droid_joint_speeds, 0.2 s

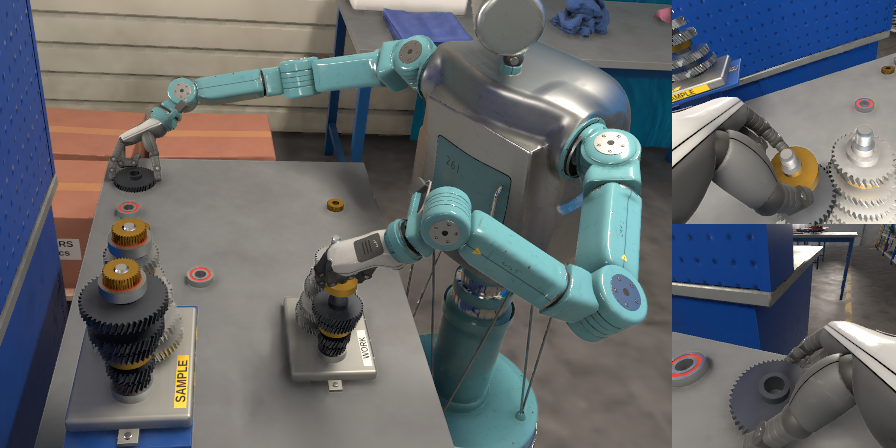R joints 53 60 -36 44 113 -42 -3, 619 -563 15, 34 58 -75, 86 -51 0, 59, tips 15 -4 125, 16 96 126, 6 44 73. L joints 78 40 -48 97 76 -74 35, 582 129 182, -15 -40 -91, -94 35 0, 29, tips 15 -16 124, 15 -74 125, 6 -45 63. Torso joints 218. Base. Camera 1165 768 879, -54 -62 -57, -79 61 10

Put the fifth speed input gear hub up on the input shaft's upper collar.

[0.00, 0.00, 0.00, -0.01, 0.00, -0.01, -0.01, 0.55, 0.005, 0.069, -0.009, 0.006, -0.064, -0.018, 0.000, 0.000, -0.006, -0.20, 0.03, -0.04, 0.04, -0.10, 0.17, -0.05, 0.86, 0.000, 0.000, 0.000, 0.000, 0.000, 0.000, 0.000, 0.000, 0.000, 0.000, 0.000, 0.000, 0.00]
